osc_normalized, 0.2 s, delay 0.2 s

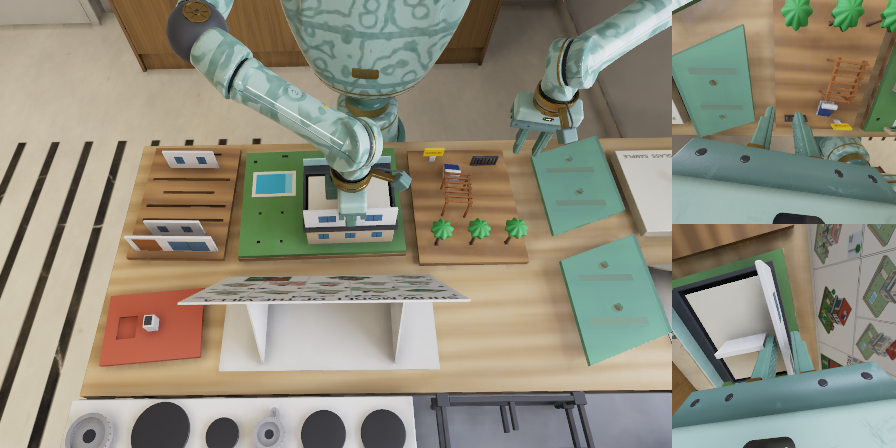R 475 6 139, 0 0 -100, 99 16 0, 20. L 300 338 172, 0 0 -100, -8 -100 0, 26. Base. Camera 915 48 878, -49 -8 -87, -13 99 -2

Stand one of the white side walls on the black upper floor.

[-0.001, 0.000, 0.057, 0.000, 0.000, 0.000, 0.63, 0.000, 0.000, 0.000, 0.000, 0.000, 0.000, 0.53, 0.000, 0.000, 0.000]
